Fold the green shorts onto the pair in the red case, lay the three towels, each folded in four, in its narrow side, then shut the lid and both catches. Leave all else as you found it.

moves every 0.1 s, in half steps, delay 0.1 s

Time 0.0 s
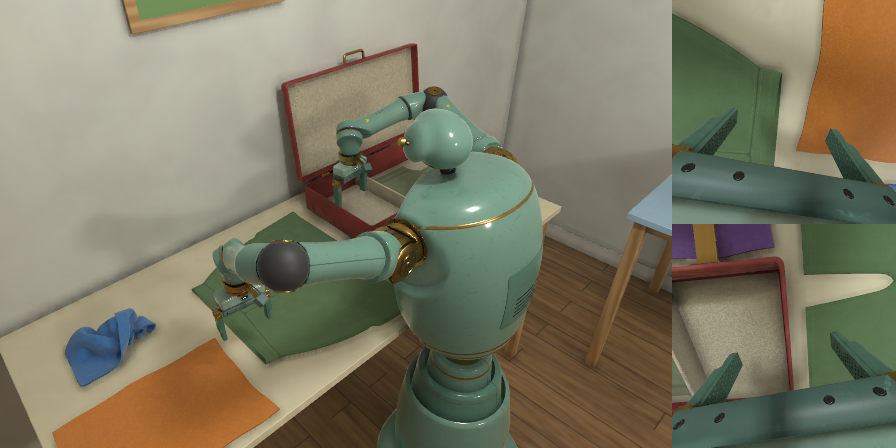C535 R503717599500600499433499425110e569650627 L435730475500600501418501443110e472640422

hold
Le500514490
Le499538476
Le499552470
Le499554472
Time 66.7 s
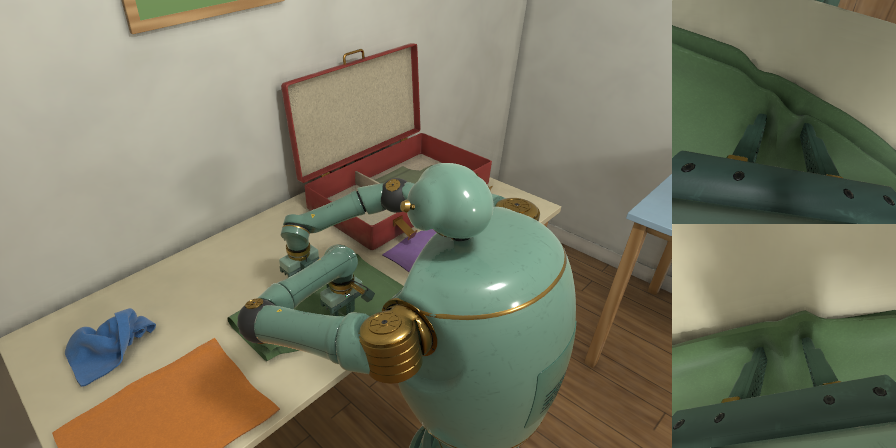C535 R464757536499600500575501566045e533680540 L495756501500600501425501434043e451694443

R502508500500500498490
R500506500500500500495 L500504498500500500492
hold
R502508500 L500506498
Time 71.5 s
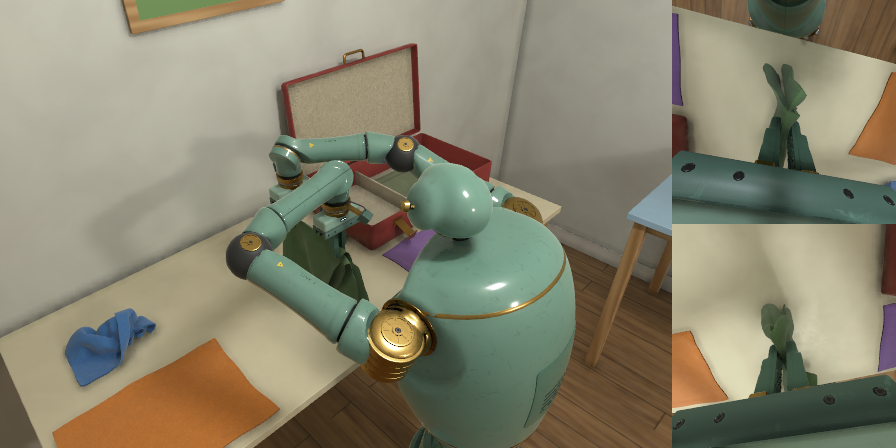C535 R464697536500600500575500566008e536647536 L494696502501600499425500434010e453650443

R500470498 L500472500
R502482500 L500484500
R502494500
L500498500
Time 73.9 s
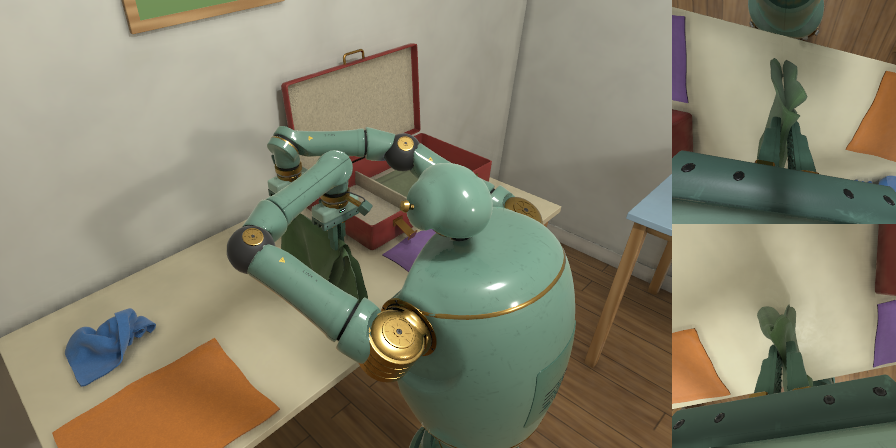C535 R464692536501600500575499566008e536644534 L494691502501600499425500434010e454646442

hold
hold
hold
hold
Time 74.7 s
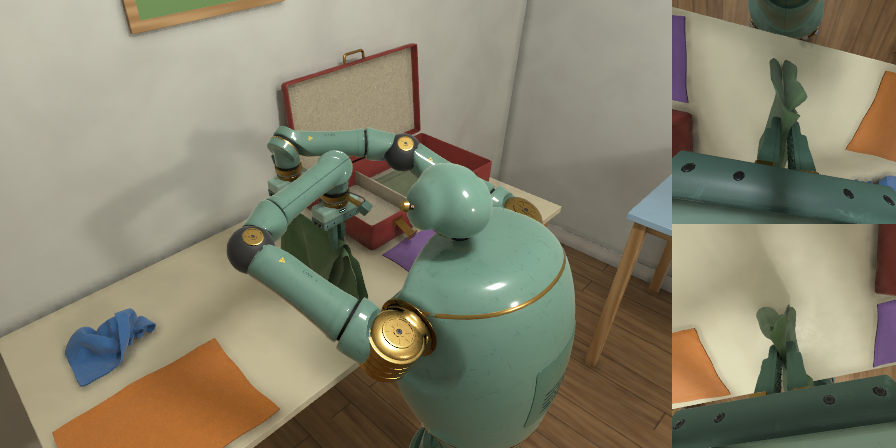C535 R464692536501600500575499566008e536644534 L494691502501600499425500434010e454646442

hold
hold
hold
hold
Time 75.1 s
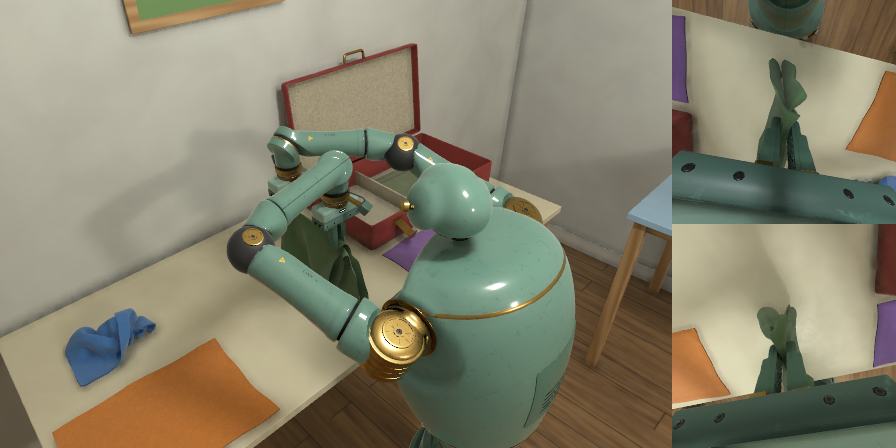C535 R464692536501600500575499566008e536644534 L494691502501600499425500434010e454646442

hold
R504492504500506502500 L496498498502506502500
R505486510500512504500 L490496496502512502500
R507486512502516504500 L486492495502516502500
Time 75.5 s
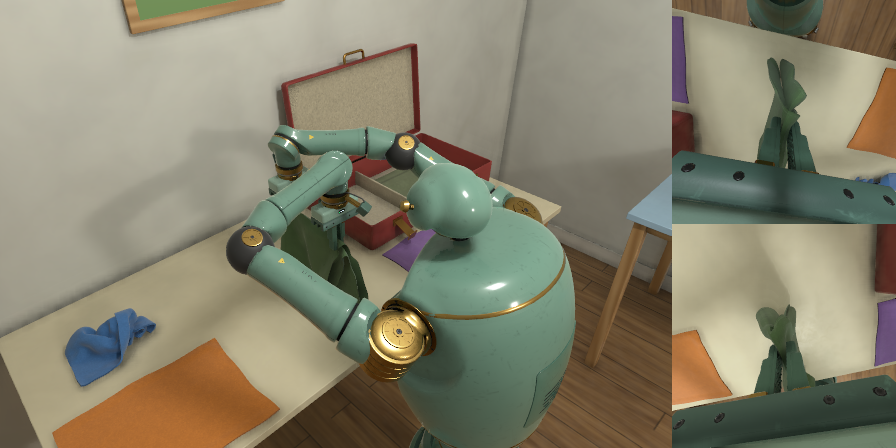C535 R464691537500600500577500563008e536644534 L493691501500600500423500437010e454646442

R507488512502518502500 L484490497502518504500
R509486514502520502500 L482488495502520504500e490512494
R511486515502522502500 L480486497502522504500e490512492
R511486515502524504500 L478486497502524504500
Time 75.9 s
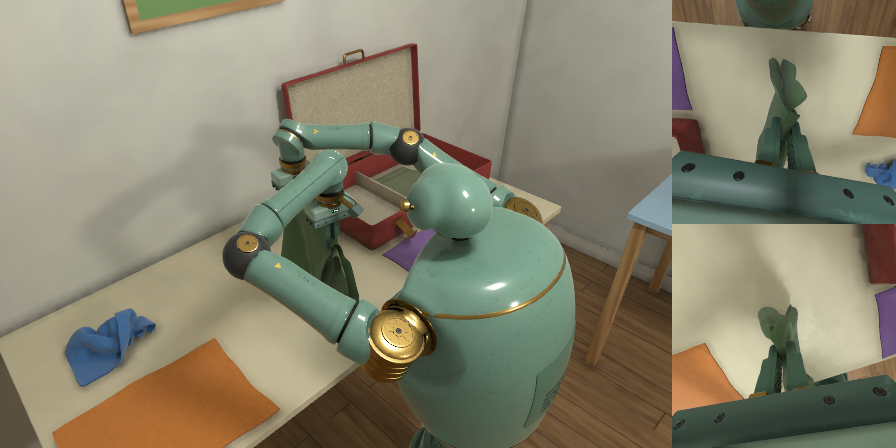C535 R466689540498600502586501552008e539642537 L489689501498600502414499449010e452648440

R511484515502526504500 L476484497502524504500
R513484515502526504500 L474484499502526504500
R515484515502528504500 L472484501502528506500
R515484513502530506500 L472484503502528506500
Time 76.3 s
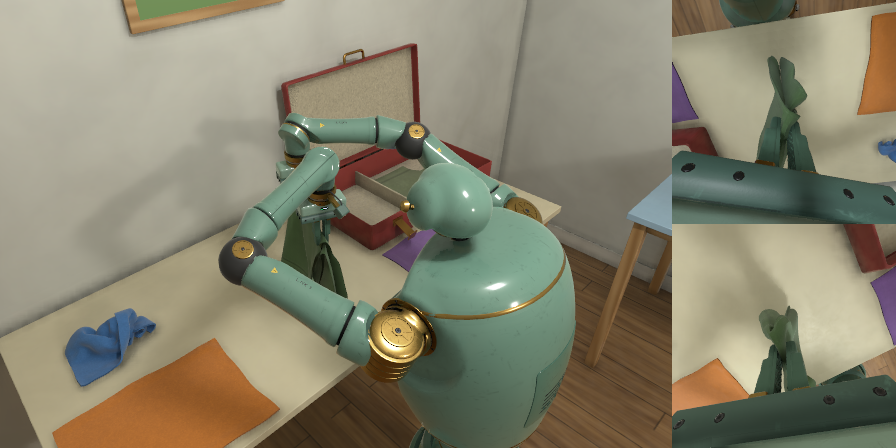C535 R468686543495600504594503534008e543640540 L483686500495600504406497467010e450649438

R515482513502530506500 L472482503502530506495
R517480513502530504500 L470482503502530506500
R517482511502530506500 L468482504500530506500
R518482509502532506500 L468482506500532508500e498500496
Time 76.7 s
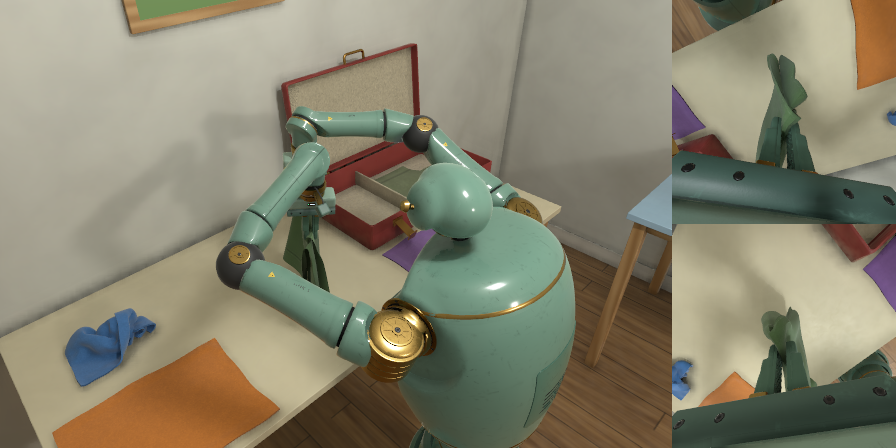C535 R471682546492599507599507511008e547637543 L476682501492599507401493489008e449651437

R518480509502532506500 L470482509502532508500e498498494
R518480507502532506500 L467480510502530508500e500494496
R518482505500532508500 L467480510500530508500e502492498
R518484505500530508500 L467482512500530508500e502490496
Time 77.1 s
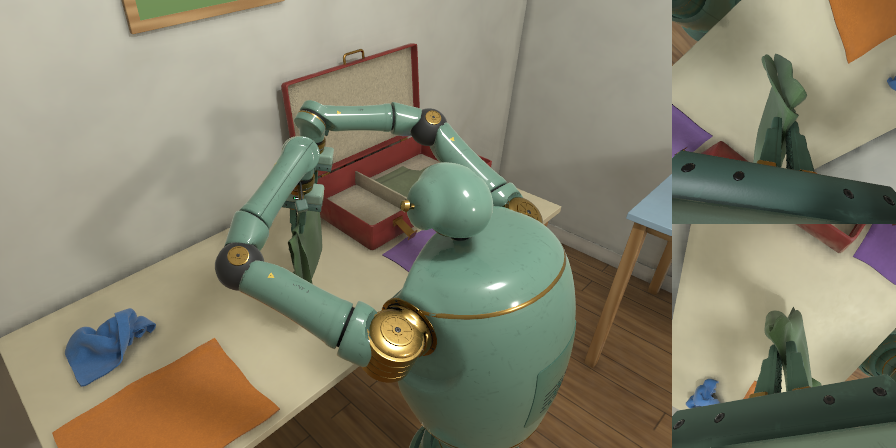C535 R475678548489599510598512486008e553634546 L469678503489599510402488513007e449650436

R516480503500530506500 L469482514500530508500e502490500
R516482499500530506500 L471482515500530508500
R514484499500528508500 L473482515500528508500
R514484499500526506500 L475486515500526508500e502496504
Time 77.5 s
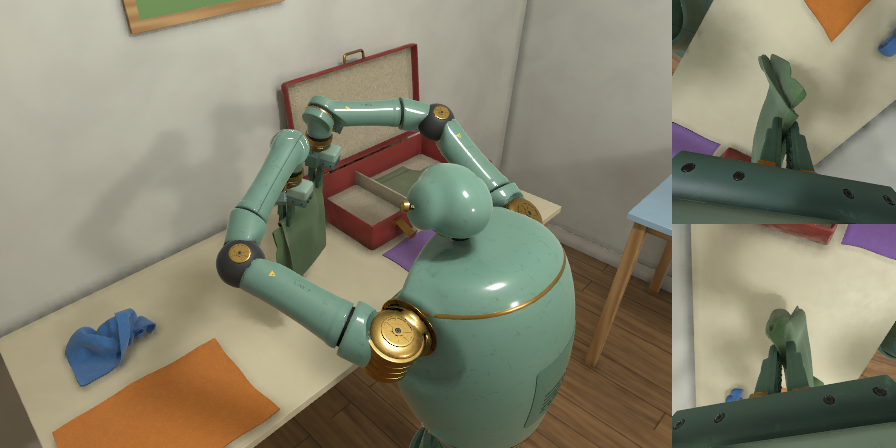C535 R478675549486598512592518464008e557632548 L462675507486598512408483536007e450649436

R512484499500524506500 L475486517500524508500
R510484497500524506500 L477484515500524506500
R510486497498522506500 L481486515500522506500e505498510
R510488495498520506500 L481488513500520506500e504494504
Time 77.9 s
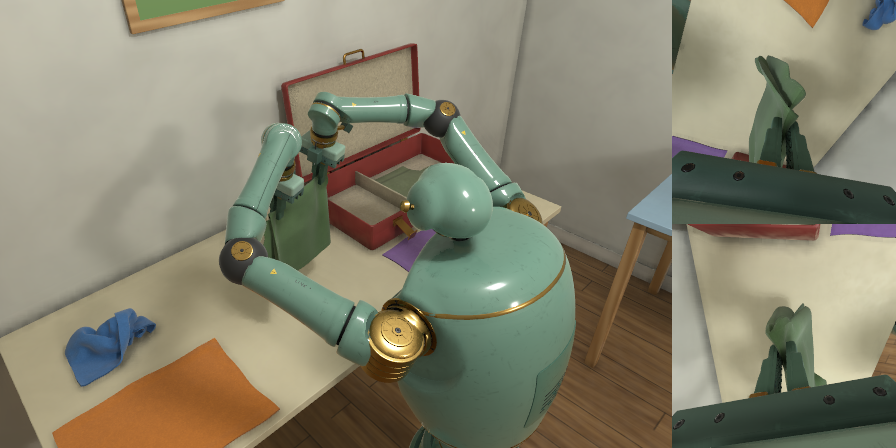C535 R481672549484598515582522448008e561630549 L457672510484598514417479552007e451649439

R508488494500518506500 L483488513500518506500
R506488496500516504500 L487490511500516506500
R506490498500514504500 L490492509500514506500
R504494498 L494494506500508504500
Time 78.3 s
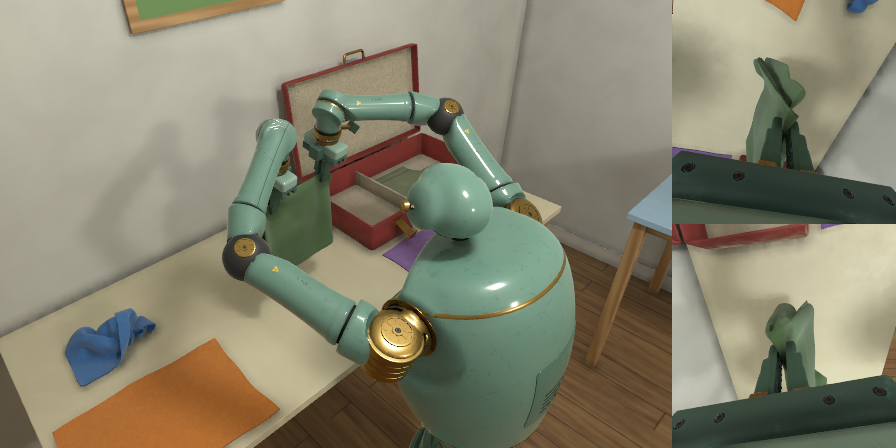C535 R482669548482597516574524437008e563629549 L453670513482597516426476563007e452649441

R502496498500502502500
hold
hold
hold
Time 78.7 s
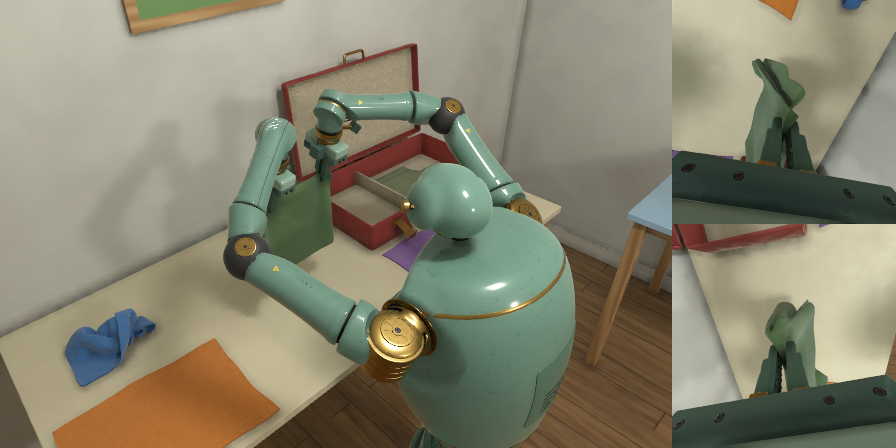C535 R483669548481597516572525436008e564628550 L452669514481597516428475564007e452649441

hold
L500498498500502500500
L500496498
hold
